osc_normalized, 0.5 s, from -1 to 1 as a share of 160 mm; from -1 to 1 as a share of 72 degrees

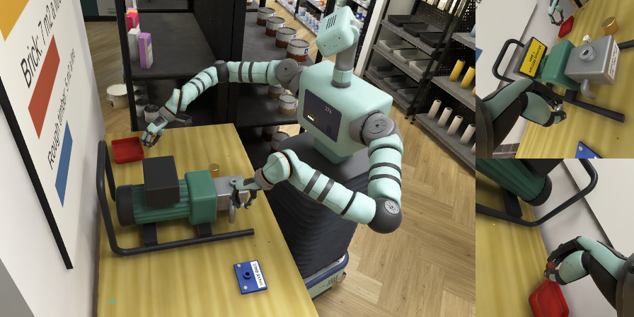R 638 -327 120, 24 -12 -96, 94 27 20, 13, tips 13 29 104, 20 54 105, 5 55 104. L 528 148 177, 10 10 -99, -67 74 1, 12, tips 13 -27 104, 20 -52 106, 6 -51 105. Base. Camera 982 738 963, -45 -63 -63, -85 53 7

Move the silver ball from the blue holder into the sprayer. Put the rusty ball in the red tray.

[0.292, -0.589, -0.158, 0.011, -0.057, -0.213, 1.00, 0.000, 0.000, 0.000, 0.000, 0.000, 0.000, 0.000, 0.000, 0.000, -0.229, -0.596, 0.116, -0.028, 0.022, -0.106, 0.99, 0.000, 0.000, 0.000, 0.000, 0.000, 0.000, 0.000, 0.000, 0.000, 0.000, 0.000, 0.000]
